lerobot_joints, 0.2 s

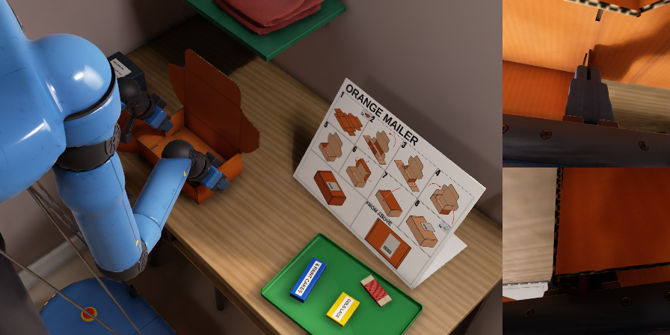R joints -32 -4 88 -18 -60 35, 465 -47 23, 50 -1 -86, -4 100 -3, 14. L joints -9 -10 100 -7 -64 14, 469 176 53, 46 3 -88, -6 100 0, 2. Torso joints 734. Base. Camera -181 -870 1381, 42 46 -78, 74 -68 0
{"right_j1.pos": -31.7, "right_j2.pos": -3.9, "right_j3.pos": 88.1, "right_j4.pos": -18.1, "right_j5.pos": -59.6, "right_j6.pos": 34.7, "right_grip.pos": 15, "left_j1.pos": -9.3, "left_j2.pos": -10.0, "left_j3.pos": 100.3, "left_j4.pos": -6.8, "left_j5.pos": -63.5, "left_j6.pos": 14.3, "left_grip.pos": 2, "t1.pos": 734.1, "forward.pos": 0.0, "left.pos": 0.0, "turn_left.pos": 0.0}

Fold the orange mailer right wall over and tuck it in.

{"right_j1.pos": -32.5, "right_j2.pos": -4.3, "right_j3.pos": 86.5, "right_j4.pos": -20.7, "right_j5.pos": -56.3, "right_j6.pos": 37.8, "right_grip.pos": 10, "left_j1.pos": -9.1, "left_j2.pos": -9.4, "left_j3.pos": 100.5, "left_j4.pos": -5.8, "left_j5.pos": -65.0, "left_j6.pos": 13.4, "left_grip.pos": 25, "t1.pos": 732.8, "forward.pos": 0.0, "left.pos": 0.0, "turn_left.pos": 0.0}
